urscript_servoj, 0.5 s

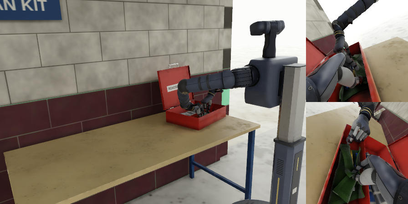R joints 65 21 -75 49 105 -65 -66, 618 -96 77, -8 1 -100, 12 99 0, 0, tips 15 41 125, 22 55 126, 7 45 63, -10 43 56, -22 42 51. L joints 78 31 -119 73 1 33 82, 541 35 82, -11 -44 -89, -29 87 -39, 10, tips 15 -29 125, 15 -65 126, 7 -43 74, -9 -40 66, -21 -39 60. Torso joints 782. Base. Camera -775 1375 697, 80 -54 -25, -56 -82 -4
servoj([1.1370, 0.3682, -1.3050, 0.8619, 1.8319, -1.1320, -1.1552]) # right
rq_move(255) # right
set_thumb([0.015, 0.041, 0.125]) # right
set_index([0.022, 0.055, 0.126]) # right
set_middle([0.007, 0.045, 0.063]) # right
set_ring([-0.010, 0.043, 0.056]) # right
set_little([-0.022, 0.042, 0.051]) # right
servoj([1.3687, 0.5352, -2.0730, 1.2782, 0.0227, 0.5835, 1.4275]) # left
rq_move(230) # left
set_thumb([0.015, -0.029, 0.125]) # left
set_index([0.015, -0.065, 0.126]) # left
set_middle([0.007, -0.043, 0.074]) # left
set_ring([-0.009, -0.040, 0.066]) # left
set_little([-0.021, -0.039, 0.060]) # left
set_torso([0.782])
set_base([0.000, 0.000, 0.0000])

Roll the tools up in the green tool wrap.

rq_move(254) # right
set_thumb([0.017, 0.060, 0.117]) # right
set_index([0.020, 0.036, 0.118]) # right
set_ring([-0.010, 0.043, 0.055]) # right
set_little([-0.021, 0.042, 0.051]) # right
servoj([1.3659, 0.5317, -2.0724, 1.2747, 0.0232, 0.5823, 1.4272]) # left
rq_move(229) # left
set_ring([-0.010, -0.040, 0.065]) # left
set_base([0.000, 0.000, -0.0002])
